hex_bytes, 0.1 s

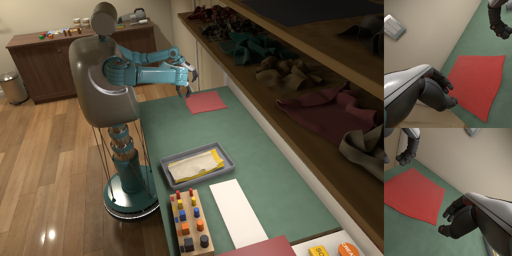R -107 896 1536, 0 100 0, 100 0 -2, 20, tips 15 29 125, 21 64 125, 4 64 125. L -66 895 1740, 0 100 0, -97 0 23, 20, tips 15 -29 124, 22 -64 126, 4 -65 125. Base. Camera 1033, -4 60 80, 100 6 0

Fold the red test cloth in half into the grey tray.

80882D7FF8007FF7E3C8E8008008008008008008008008008008008007FF8017C7C607FD8128008007F48008007F4801800800800
